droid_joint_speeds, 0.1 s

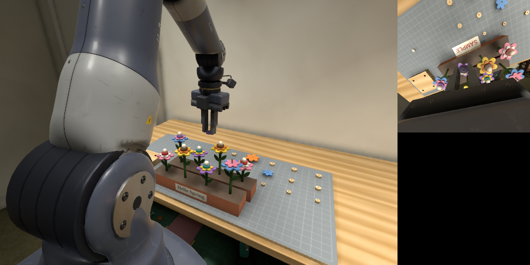R joints -10 30 91 1 59 18, 486 75 184, 0 1 -100, -15 -99 -1, 20. Torso joints 542. Base. Camera -31 -192 421, 79 47 -39, 50 -86 -1

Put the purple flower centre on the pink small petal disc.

[0.38, -0.45, 0.44, -0.07, 0.00, -0.65, 0.87, 0.000, 0.000, 0.000, 0.00]
